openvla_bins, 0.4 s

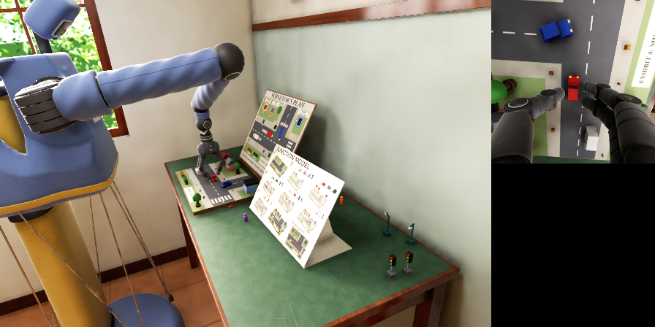R -168 48 1567, 12 91 39, -93 24 -29, 31, tips 0 -27 177, 15 27 178, -15 27 178. Base. Camera 702, -10 -91 -39

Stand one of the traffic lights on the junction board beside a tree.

149 89 80 129 150 139 41 128 130 128 128 125 128 128 126 128 128 128 128
